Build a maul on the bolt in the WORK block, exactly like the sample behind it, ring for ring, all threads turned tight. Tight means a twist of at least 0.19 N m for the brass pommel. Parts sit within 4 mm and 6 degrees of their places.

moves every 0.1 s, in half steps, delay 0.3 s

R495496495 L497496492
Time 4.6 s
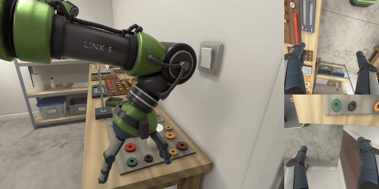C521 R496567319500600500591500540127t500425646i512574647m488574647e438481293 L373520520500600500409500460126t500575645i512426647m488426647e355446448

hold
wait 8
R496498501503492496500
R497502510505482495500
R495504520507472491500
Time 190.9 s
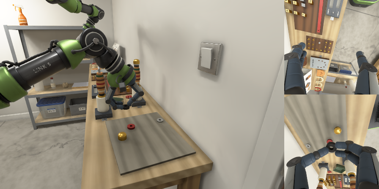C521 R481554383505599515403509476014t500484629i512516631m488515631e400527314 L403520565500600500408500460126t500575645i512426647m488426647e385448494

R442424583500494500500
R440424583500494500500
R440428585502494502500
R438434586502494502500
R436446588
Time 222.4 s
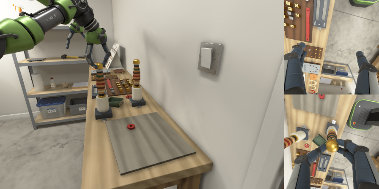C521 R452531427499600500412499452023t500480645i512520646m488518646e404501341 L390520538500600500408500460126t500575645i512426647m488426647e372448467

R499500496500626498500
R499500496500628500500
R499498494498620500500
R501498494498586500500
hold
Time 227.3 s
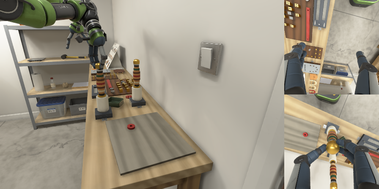C521 R452532427500600500432500573023t500481644i512520646m488520646e408478358 L390520539500600500408500460126t500575645i512426647m488426647e372448467

R497494495500494498500t500520492i500482494m500482494
R497494495500480498500t500507497i500494498m500494498
R497494495500440500500t500499500i500501500m500501500
R498496498500402500500t500498500i500502500m500502500
R499496496500376500500t500498500i500502500m500503500
R499498496500366498500
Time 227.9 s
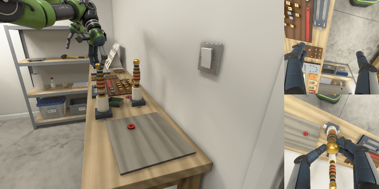C521 R452532427500600500426500568024t500480644i512520646m488521646e407482356 L390520539500600500408500460126t500575645i512426647m488426647e372448467

R499498494500362498500
R499498496500360498500
R501498496500362498500
R500498498502370498500
R501498496502408498500
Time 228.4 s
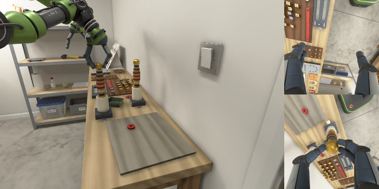C521 R452531427499600500402499481029t500477644i512523646m488524646e404499344 L390520538500600500408500460126t500575645i512426647m488426647e372448467

R501496496502452498500
R499498496
hold
hold
hold
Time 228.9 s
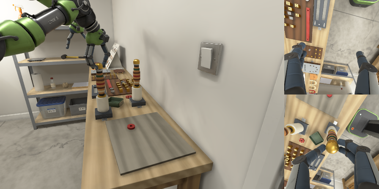C521 R452531427500600500438500421030t500477644i512523646m488524646e406503338 L390520538500600500408500460126t500575645i512426647m488426647e372448467

hold
hold
R499500496
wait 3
R499498496500502500500t500501501i500497500m500497500
R499498496500506500500t500497501i500496500m500496500
R498496498500512500500
R498496498502522500500t500499500i500501500m500499500
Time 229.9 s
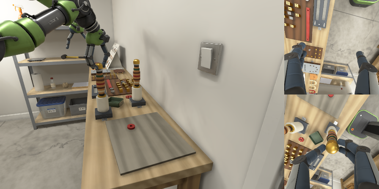C521 R452532427500600500439500421030t500477644i512523646m488524646e406503338 L390520538500600500408500460126t500575645i512426647m488426647e372448467

R498498498500558500500t500512497i500493498m500493498
R499498496500596500500t500523491i500484494m500485494
R501498496500622500500t500530486i500477491m500478491
R500498498500632498500t500527487i500478491m500478491
R500496498500636498500i500477490m500477491
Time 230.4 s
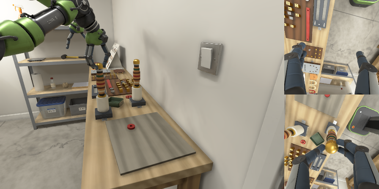C521 R452532427499600500423499437025t500478644i512519646m488520646e405501340 L390520538500600500408500460126t500575645i512426647m488426647e372448467

R498496498500638498500
R501496496500638498500m500478491
R501496494498630498500
R501496492498592498500
R501496492498548498500
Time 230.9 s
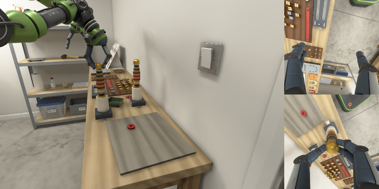C521 R452532427499600500405499530022t500480643i512519646m488519645e406488352 L390520539500600500408500460126t500575645i512426647m488426647e372448467

R499496494
hold
hold
hold
hold
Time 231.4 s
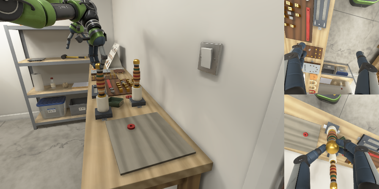C521 R452532426500600500432500573022t500480643i512519645m488519645e408478358 L390520539500600500408500460126t500575645i512426647m488426647e372448467

hold
R499494496
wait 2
R499494496500492500500t500514495i500488496m500488496
R499494496500478498500t500501500i500499500m500499500
R497494495500442500500t500499500i500501500m500501500
R497496495500402500500t500498500i500503500m500503500
R497496495500376500500
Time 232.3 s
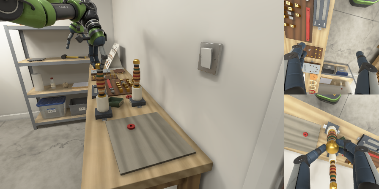C521 R452532427500600500426500567024t500479644i512520646m488520646e408479357 L390520539500600500408500460126t500575645i512426647m488426647e372448467

R499498496500364498500
R499498496500362498500
R501498496500362498500t500501499
R501498496502362498500
R499498496502370498500
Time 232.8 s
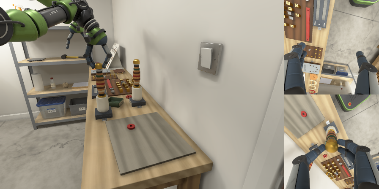C521 R452531427499600499400499491029t500477644i512522646m488522646e404496346 L390520538500600500408500460126t500575645i512426647m488426647e372448467

R501498496502408498500
R500496498502452498500
hold
R498498498i500499500
hold
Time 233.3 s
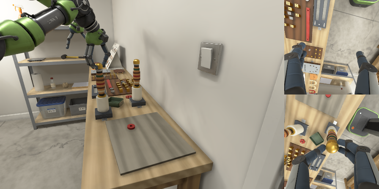C521 R452531427500600500439500421029t500477643i512523646m488523646e406503338 L390520538500600500408500460126t500575645i512426647m488426647e372448467

hold
hold
Ri500498499
R499500496
hold
R499500496
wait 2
R499500496500502500500t500496502i500502501m500497501
R499500496500506500500
R499498496500512500500m500497501
R498498498500522500500t500504499i500497499m500497499
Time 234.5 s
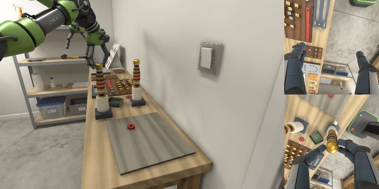C521 R452532427500600500439500421029t500477644i512522646m488522646e406503338 L390520538500600500408500460126t500575645i512426647m488426647e372448467

R498498498500558500500t500517494i500487496m500489495
R499498496500596500500t500528488i500479492m500480491
R501498496500622500500t500523490i500482494m500482493
R500496498500634498500t500518494i500485496m500485495
R500496498500638498500t500520492i500483494m500482493
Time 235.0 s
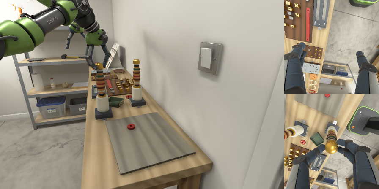C521 R452532427499600500423499437024t500478644i512520645m488519646e404502340 L390520538500600500408500460126t500575645i512426647m488426647e372448467

R499496496500638498500t500518493m500483494
R501496496500638498500t500522491i500482493m500481493
R501496494500630498500t500521492m500482494
R501496494498592498500t500518494i500485495m500485495
Rt500517494
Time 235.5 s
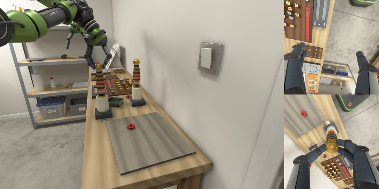C521 R452532427499600500409499540023t500479643i512519645m488518645e406488352 L390520539500600500408500460126t500575645i512426647m488426647e372448467

hold
hold
hold
hold
R499496496500492498500t500509497i500492498m500492498
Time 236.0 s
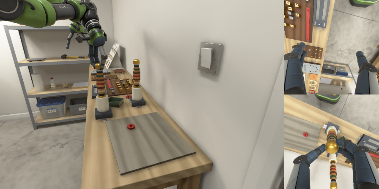C521 R452532426500600500432500573023t500479644i512519645m488518646e408478358 L390520539500600500408500460126t500575645i512426647m488426647e372448467

R499496496500478498500t500499500i500499500m500499500
R499498496500440500500t500498500i500501500m500501500
R499498496502402500500t500498500i500503500m500503500
R499498496500376500500
R499498494500366498500
R499498496500362498500
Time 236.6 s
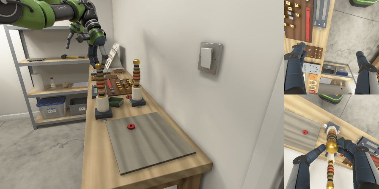C521 R452532427500600500418500557027t500476644i512521646m488519646e406485354 L390520539500600500408500460126t500575645i512426647m488426647e372448467

R499498496500362498500
R499498496500362498500
R498498498502370498500
R500496498502408498500i500501500m500502500
R500496498502452498500
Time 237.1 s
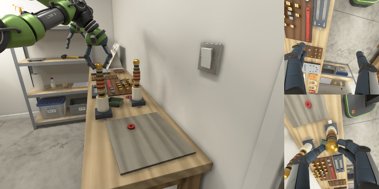C521 R452532427499600499413499452030t500476644i512523646m488522646e404501341 L390520538500600500408500460126t500575645i512426647m488426647e372448467

Rm500502500
hold
hold
hold
R499498496500502500500t500502501i500497500m500496500
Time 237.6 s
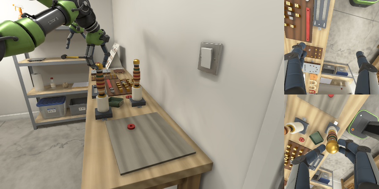C521 R452532427500600500439500421031t500476644i512524646m488524646e406503338 L390520538500600500408500460126t500575645i512426647m488426647e372448467

R499498496500506500500
R499498496500512500500t500502501m500496500
R499498496500522500500t500500501i500500501
R499500496500558500500t500510497i500493499m500492498
R499500496500596500500t500522491i500484495m500484494
R501498496500624500500t500524489i500482493m500482493
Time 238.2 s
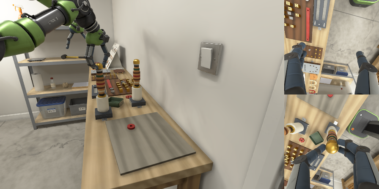C521 R452532427500600500435500424028t500477645i512522646m488521646e405503338 L390520538500600500408500460126t500575645i512426647m488426647e372448467

R500498498500634500500t500519492i500486495m500485495
R500498498500636498500t500522491i500482494m500482494
R498498498500638498500t500524489i500479492m500479492
R499498496500638498500t500519492i500483494m500483494
R501496494500630498500t500519493m500484495
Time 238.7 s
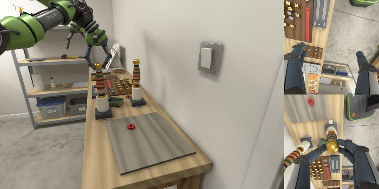C521 R452532427499600500401498490024t500480644i512521646m488520646e404495347 L390520539500600500408500460126t500575645i512426647m488426647e372448467

R501496492499592496500i500484495
Rt500518493
hold
Ri500485495m500485495
hold
